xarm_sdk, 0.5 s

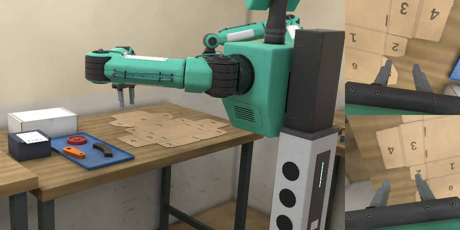R 570 -222 185, -1 8 -100, -1 100 8, 52. L 639 195 133, -1 -11 -99, -2 99 -11, 44. Base. Camera -840 1307 571, 71 -66 -25, -67 -74 5
right.set_servo_cartesian([569.6, -221.9, 184.9, 175.4, -0.3, -179.4])
right.set_gripper_position(403)
left.set_servo_cartesian([638.5, 195.2, 132.7, -173.8, -0.4, -179.1])
left.set_gripper_position(340)
base.move(0.0, 0.0, 0.0)

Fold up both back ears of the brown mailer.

right.set_servo_cartesian([648.0, -157.6, 114.6, 173.3, 0.7, -178.9])
right.set_gripper_position(341)
left.set_servo_cartesian([640.6, 201.3, 81.7, -173.6, -0.2, -179.0])
base.move(0.2, 0.1, 0.0)
